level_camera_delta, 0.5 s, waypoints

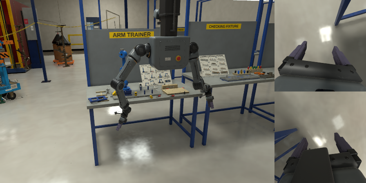R 807 814 1912, 21 93 -29, -12 -27 -96, 94. L -201 921 1661, -42 89 -18, 12 24 96, 87. Base. Camera 1456, 0 31 95, 100 2 0

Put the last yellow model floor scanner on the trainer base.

R500500499 L597419550549454498461 B500500500
